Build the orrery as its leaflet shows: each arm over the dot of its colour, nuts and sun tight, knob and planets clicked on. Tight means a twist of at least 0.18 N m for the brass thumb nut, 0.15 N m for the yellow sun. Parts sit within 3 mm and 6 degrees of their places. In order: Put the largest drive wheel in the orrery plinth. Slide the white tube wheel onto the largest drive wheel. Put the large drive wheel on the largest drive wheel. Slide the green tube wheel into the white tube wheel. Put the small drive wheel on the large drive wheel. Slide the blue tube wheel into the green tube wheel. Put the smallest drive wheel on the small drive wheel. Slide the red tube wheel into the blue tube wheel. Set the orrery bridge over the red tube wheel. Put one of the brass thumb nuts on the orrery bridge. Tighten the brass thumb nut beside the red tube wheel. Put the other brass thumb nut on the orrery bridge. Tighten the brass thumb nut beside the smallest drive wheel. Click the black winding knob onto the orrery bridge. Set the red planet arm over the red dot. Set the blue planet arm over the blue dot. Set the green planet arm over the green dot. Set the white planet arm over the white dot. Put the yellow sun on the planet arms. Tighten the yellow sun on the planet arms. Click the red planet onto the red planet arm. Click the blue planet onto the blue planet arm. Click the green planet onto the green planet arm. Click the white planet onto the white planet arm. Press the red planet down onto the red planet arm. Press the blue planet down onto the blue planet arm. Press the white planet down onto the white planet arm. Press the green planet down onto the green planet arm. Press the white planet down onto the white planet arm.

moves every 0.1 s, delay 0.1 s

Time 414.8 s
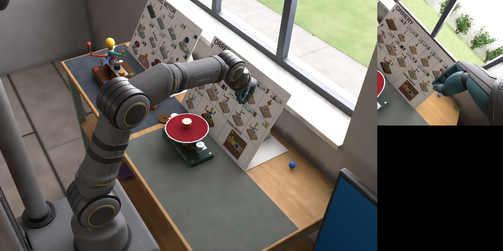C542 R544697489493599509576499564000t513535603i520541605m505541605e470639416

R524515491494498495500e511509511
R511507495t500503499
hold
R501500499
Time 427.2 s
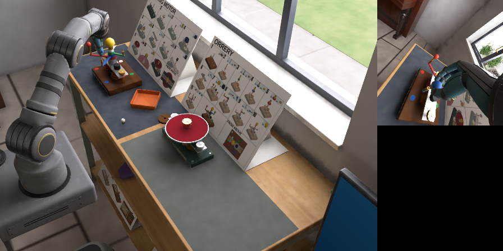C542 R416721602500600500479500598016t512524604i520553605m505553605e416658500

R498506500
R500505500
R501505499
hold
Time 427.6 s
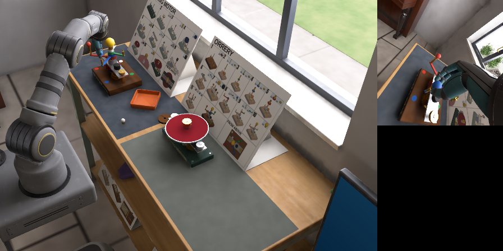C542 R415723602500600500479500598016t512524604i520553605m505553605e416658501

Rt501509498
hold
hold
hold
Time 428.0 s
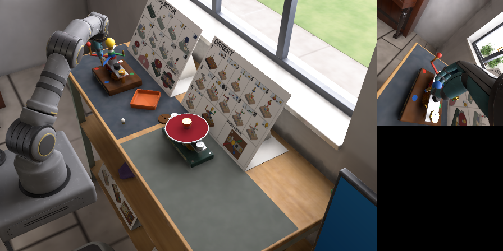C542 R416725602500600500479500598016t512524604i520553605m505553605e416658501

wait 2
R502500499t500512497i500496499m500493497
R504501498t500513497m500492497
R507501497
R508500497t500510497m500494497
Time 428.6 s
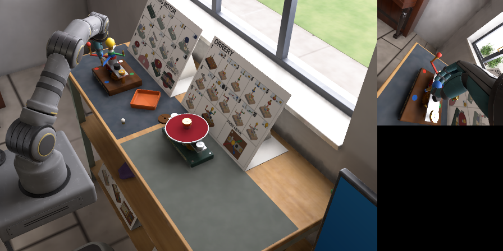C542 R416725602500600500479500598015t512525604i520553605m505553605e416658501

Rt500503499i500499500m500498499
Rt500499500i500501500m499500500
Rt500499500i500502500m500501500
Rt500498500i500502500m500502500
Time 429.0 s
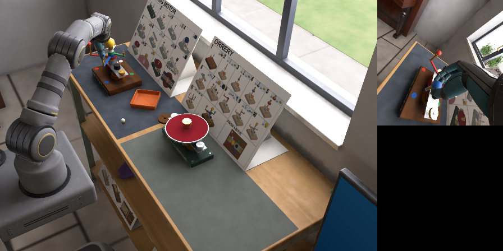C542 R418725601500600500479500598017t512523605i520553605m505554605e417659500

Rt500498500i500503500m500502500
Rt500497500m500503500
Rt500498500m500503500
Ri500502500
